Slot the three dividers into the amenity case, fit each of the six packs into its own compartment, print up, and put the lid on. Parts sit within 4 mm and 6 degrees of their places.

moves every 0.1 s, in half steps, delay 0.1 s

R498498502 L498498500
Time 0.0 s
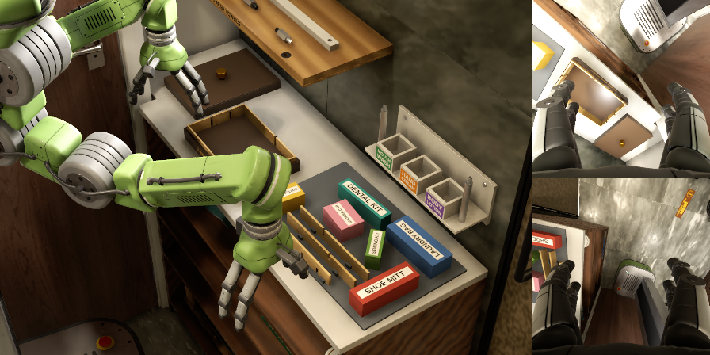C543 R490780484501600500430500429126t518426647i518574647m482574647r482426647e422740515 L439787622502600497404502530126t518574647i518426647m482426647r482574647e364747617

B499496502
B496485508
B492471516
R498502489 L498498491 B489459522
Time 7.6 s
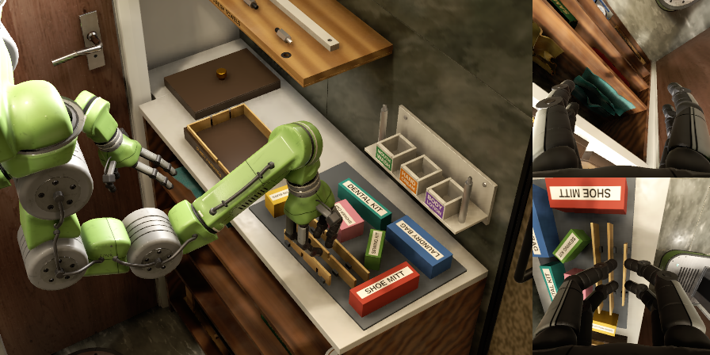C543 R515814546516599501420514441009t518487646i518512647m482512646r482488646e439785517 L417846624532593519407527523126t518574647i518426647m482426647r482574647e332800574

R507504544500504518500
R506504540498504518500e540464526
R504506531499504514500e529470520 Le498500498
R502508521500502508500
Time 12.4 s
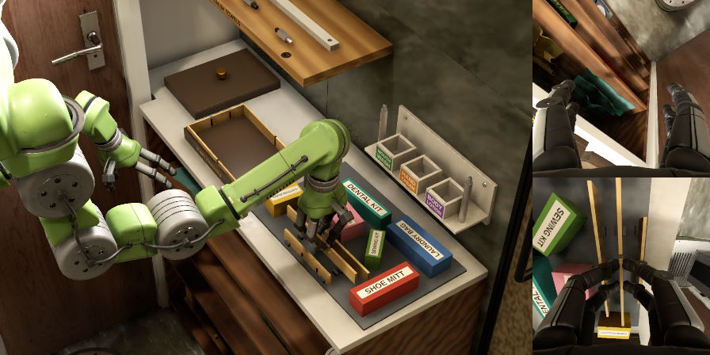C543 R517823557500600500417500444000t518492646i518508646m482508646r482493646e450781525 L417846624532593519407527523126t518574647i518426647m482426647r482574647e331799574

R486450518505500495500
R474456540513502488500
R464472558520502484500
R454484574522502480500
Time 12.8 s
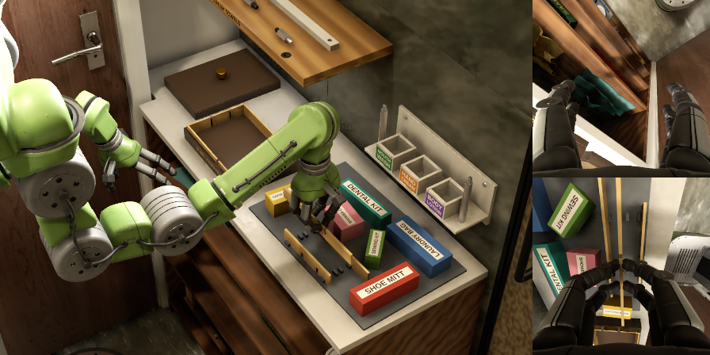C543 R513815565508599508417511445000t518492646i518508646m482508646r482493646e445782525 L417846624532593519407527523126t518574647i518426647m482426647r482574647e331799574

R450490584523500478500
R449494588522500480500 L500500500
R451496588522502482500
R453496588517502485500
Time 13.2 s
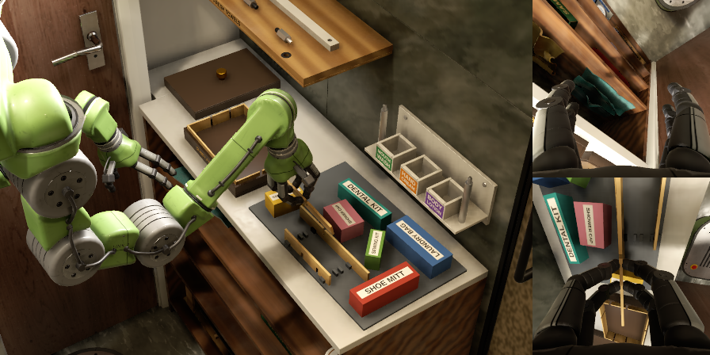C543 R505814582521595522420530449000t518492646i518508646m482508646r482493646e438789526 L417846624532593519407527523126t518574647i518426647m482426647r482574647e331799574

R453498590513500488500
R455498593510500492500
R454500595
R457504593500502500500
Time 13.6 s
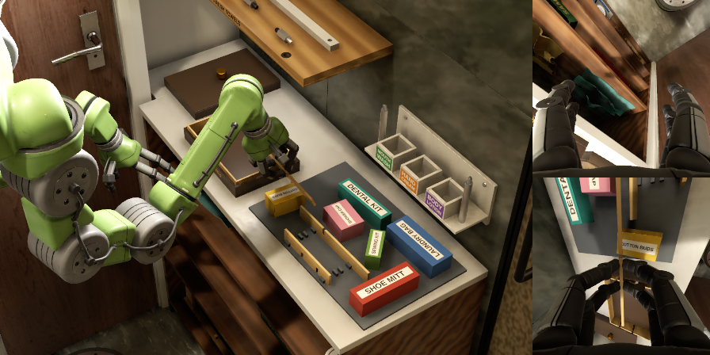C543 R495814604529591529422540452000t518492646i518508646m482508646r482493646e433792534 L417846624532593519407527523126t518574647i518426647m482426647r482574647e332800574

R458504596496502501500
R460504598493502505500
R460506596491502506500
R461506592488502508500
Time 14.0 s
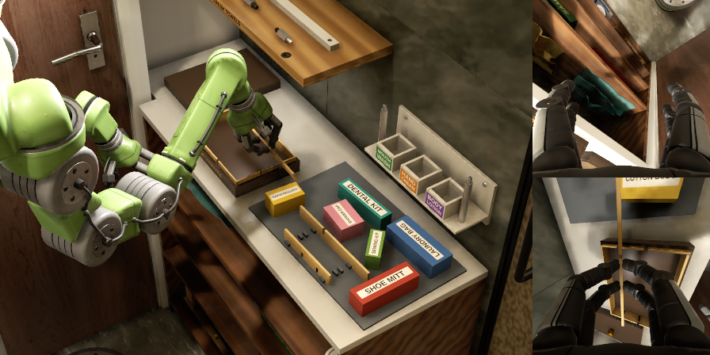C543 R486815625527594523420535452000t518492646i518508646m482508646r482493646e434786549 L417846624532593519407527523126t518574647i518426647m482426647r482574647e332799574

R466506587488502510500
R474506566490500508500
R483508543493500505500
R492510521
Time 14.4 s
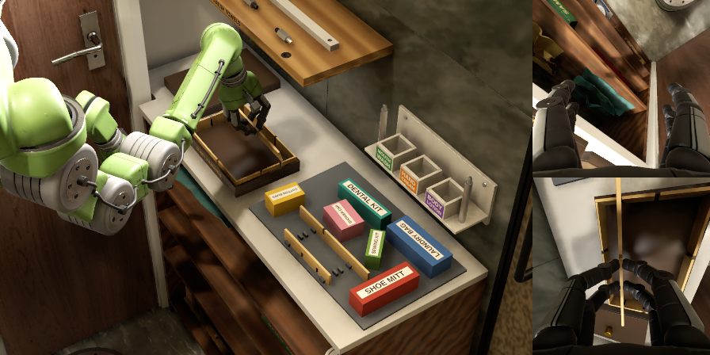C543 R481817640522596515418526450000t518492646i518508646m482508646r482493646e435775563 L417846624532593519407527523126t518574647i518426647m482426647r482574647e331799574

R497508505500500502500
R498506498
R501502496502500500500
hold
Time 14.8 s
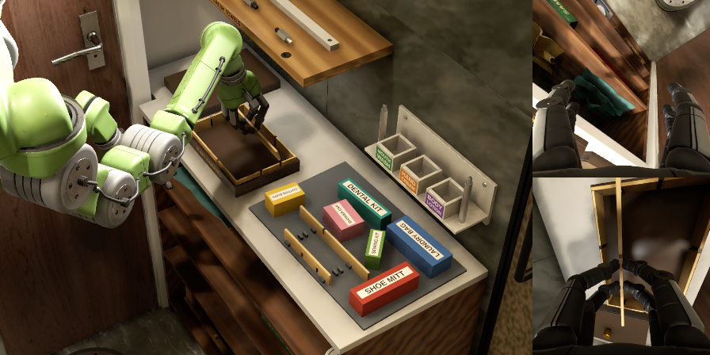C543 R480819641521597515417525450000t518492646i518508646m482508646r482493646e435774564 L417846624532593519407527523126t518574647i518426647m482426647r482574647e331799574

hold
R498498498
hold
hold
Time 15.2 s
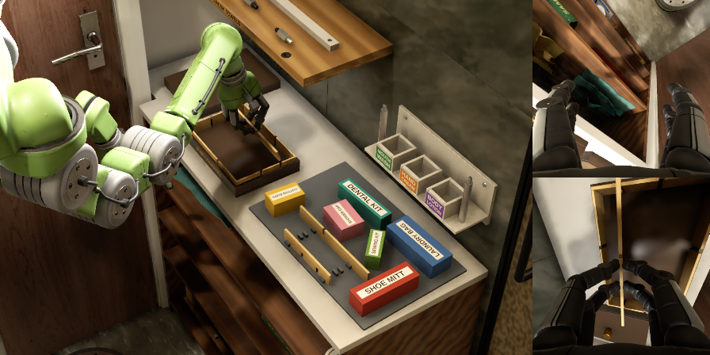C543 R480819641521597515417526450000t518492646i518508646m482508646r482493646e435775563 L417846624532593519407527523126t518574647i518426647m482426647r482574647e331799574

hold
R501502496
hold
R499504496
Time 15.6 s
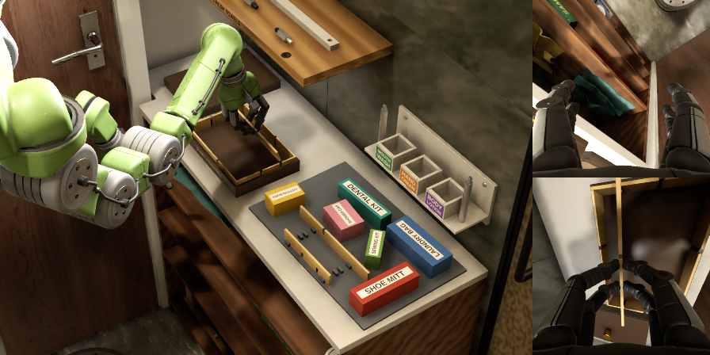C543 R480820641521597515417526450000t518492646i518508646m482508646r482493646e435775563 L417846624532593519407527523126t518574647i518426647m482426647r482574647e331799574

R498506498
R500510500
R504508501
R506508501
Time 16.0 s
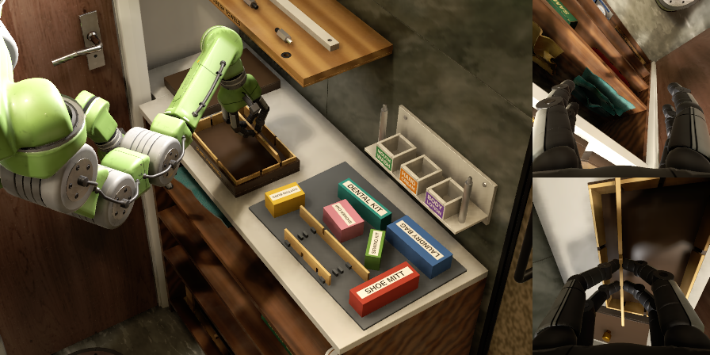C543 R481821641521597515417526450000t518492646i518507646m482508646r482493646e435776563 L417846624532593519407527523126t518574647i518426647m482426647r482574647e331799574

R504506501
R502504498
R502506498
R504508499
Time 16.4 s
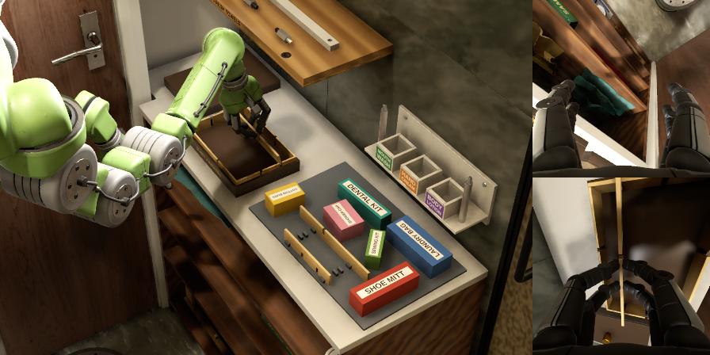C543 R481823642521597515417526450000t518493646i518507646m482508646r482493646e436775564 L417846624532593519407527523126t518574647i518426647m482426647r482574647e331799574

R505506497
R505508497
R503510496
R503512496
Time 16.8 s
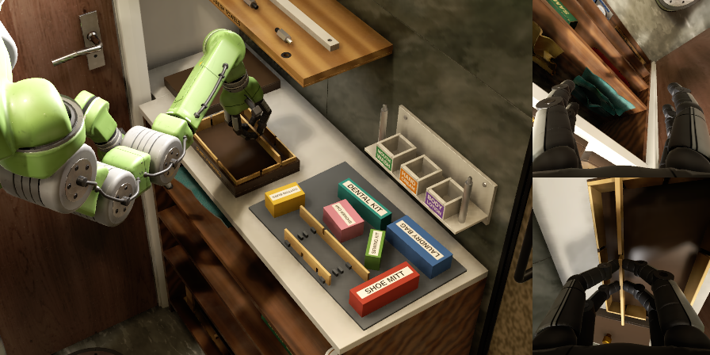C543 R482823642521597515417526450000t518492646i518507646m482508646r482492646e436775564 L417846624532593519407527523126t518574647i518426647m482426647r482574647e332800574

R502516498498500498500
R502518498
R500520498i500476487
R500520498
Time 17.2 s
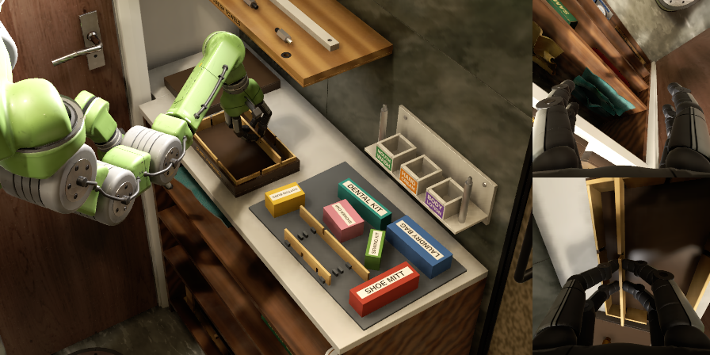C543 R482825642522597514418526450000t518492646i518507646m482507645r482492646e436776564 L417846624532593519407527523126t518574647i518426647m482426647r482574647e332800574

R500520498
R500516498
hold
hold
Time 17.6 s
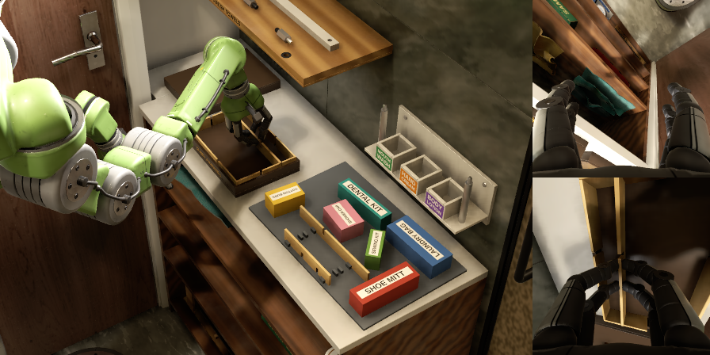C543 R482828642522597514418526450000t518492646i518507646m482507645r482492646e436776564 L417846624532593519407527523126t518574647i518426647m482426647r482574647e332800574

hold
Rt500509496i500488495m500488495r500513494
R499500496t500500499i500499500m500499500r500501500
Rt500499500i500501500m500501500r500499500
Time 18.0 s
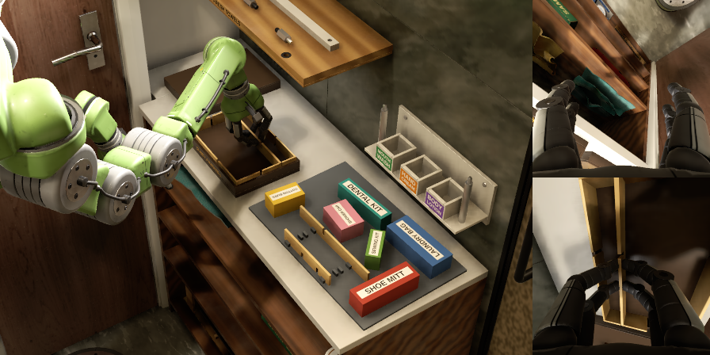C543 R482828642522597514418526450001t518491646i518507646m482507646r482491647e436777564 L417846624532593519407527523126t518574647i518426647m482426647r482574647e332799574

R500500498t500499500i500502500m500502500r500499500
Rt500499500i500502500m500502500r500499499
Rt500498500i500502500m500503500r500498500
R498490498t500498499i500502499r500498499
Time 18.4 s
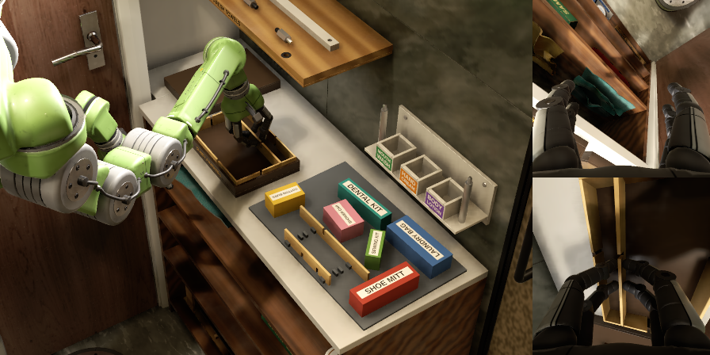C543 R482829642522597514418526450005t518489647i518510646m482510646r482489647e436777564 L417846624532593519407527523126t518574647i518426647m482426647r482574647e331799574

R499476496i500502500
R498454489502506500500t500499500i500503500m500502500r500498500
R499440475506516501500
R496444450514532501500t500499501i500502501m500502501
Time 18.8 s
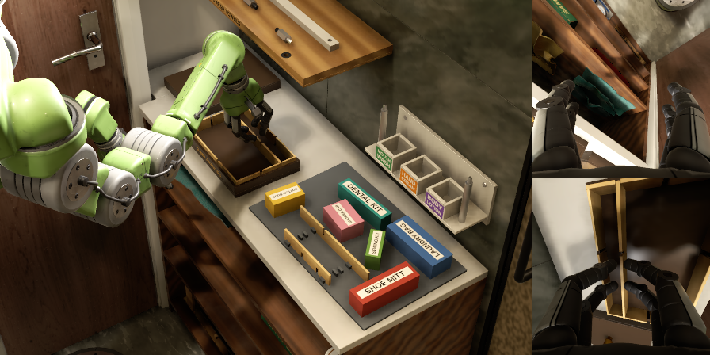C543 R482822641522596515416527453009t518487646i518512646m482512646r482487646e435776563 L417846624532593519407527523126t518574647i518426647m482426647r482574647e331799574

R492460427520548502500
R501476413525560505500
R518486412529566508500
R533492419528570512500
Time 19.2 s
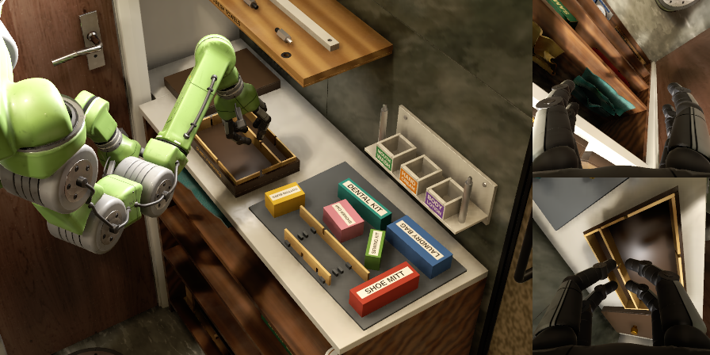C543 R482814624527593523404529496012t518486647i518514647m482514647r482486646e432788548 L417846624532593519407527523126t518574647i518426647m482426647r482574647e331799574

R545494428528572514500
R551494431529570516500
R551496431527570518500
R547494430525570519500
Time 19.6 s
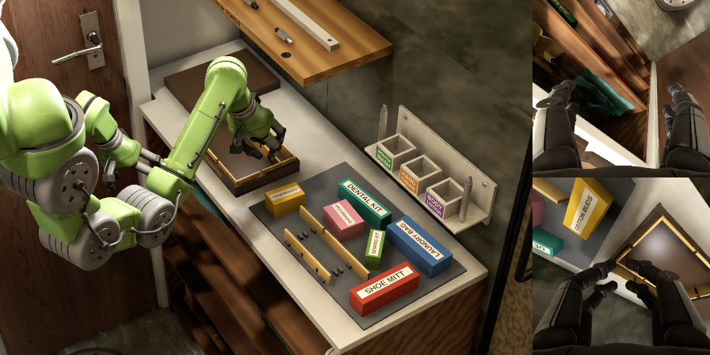C543 R491813611530591528411516543012t518486647i518514647m482514647r482486646e433793540 L417846624532593519407527523126t518574647i518426647m482426647r482574647e332800574

R545496430524568521500
R547498430522568523500
R549498430520568524500
R547500430515568528500
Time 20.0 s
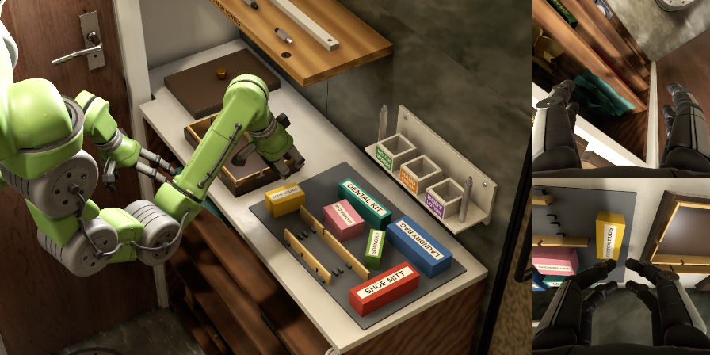C543 R501813597529591528443493582012t518486647i518514647m482514647r482486646e436796533 L417846624532593519407527523126t518574647i518426647m482426647r482574647e332799574

R545500430512570529500
R545500432509570528500
R545502432505570527500
R545504430500572529500
